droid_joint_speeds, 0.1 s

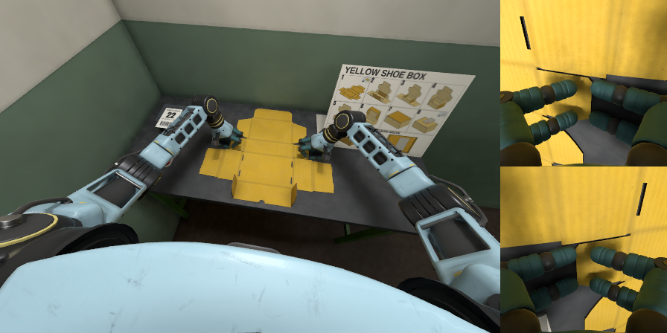R joints 49 30 -55 67 72 -77 -65, 551 -160 -2, 0 34 -94, 0 94 34, 12, tips 19 -14 109, 19 14 109, -19 14 109, -19 -14 109. L joints 40 22 -35 67 56 -86 -70, 550 160 -3, 0 -34 -94, 0 94 -34, 12, tips 19 14 109, 19 -14 109, -19 -14 109, -19 13 109. Torso joints 684. Base. Camera 120 11 587, 49 8 -87, 16 -99 0

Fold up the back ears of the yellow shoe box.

[0.01, -0.03, 0.00, -0.01, -0.01, -0.01, 0.03, 0.89, 0.000, 0.000, 0.000, 0.000, 0.000, 0.000, 0.000, 0.000, 0.000, 0.000, 0.000, 0.000, 0.00, -0.02, -0.01, 0.01, -0.01, -0.01, 0.02, 0.89, 0.000, 0.000, 0.000, 0.000, 0.000, 0.000, 0.000, 0.000, 0.000, 0.000, 0.000, 0.000, 0.000, 0.000, 0.000, 0.00]
